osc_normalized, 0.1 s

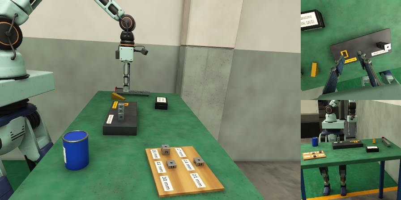R 398 275 147, 0 -1 -100, 23 -97 1, 50. Base. Camera 653 -549 343, -16 94 -29, 98 18 6

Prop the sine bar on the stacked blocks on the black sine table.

[-0.021, 0.145, -0.014, 0.000, 0.000, 0.000, 0.28, 0.000, 0.000, 0.000]
